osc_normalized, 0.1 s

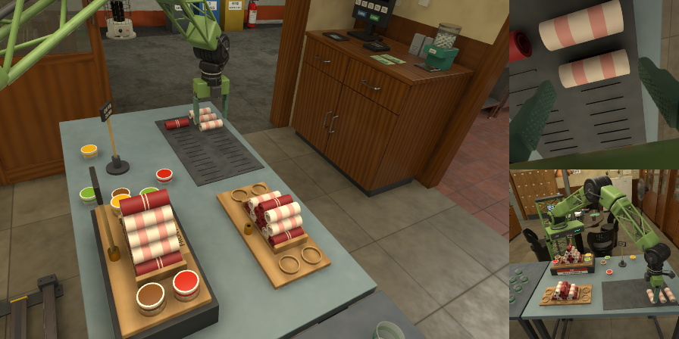R 1055 228 52, 0 0 -100, 89 -46 0, 93. Base. Camera 255 -402 595, 70 38 -60, 53 -84 9

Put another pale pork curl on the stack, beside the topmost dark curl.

[0.000, 0.001, -0.050, 0.000, 0.000, 0.000, -0.79, 0.000, 0.000, 0.000]
